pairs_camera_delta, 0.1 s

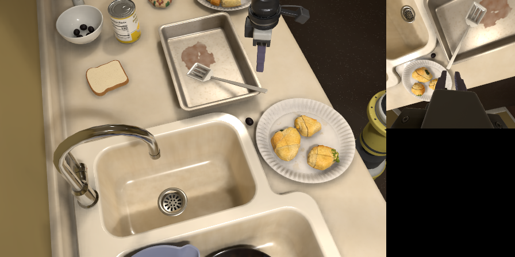R 171 -167 927, 10 53 84, 19 -84 50, 20. Camera 1797, -4 -51 -86

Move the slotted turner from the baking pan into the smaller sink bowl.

position x=-11 y=+4 z=+25 rotation rx=+0.3 ry=+5.5 rz=+7.2
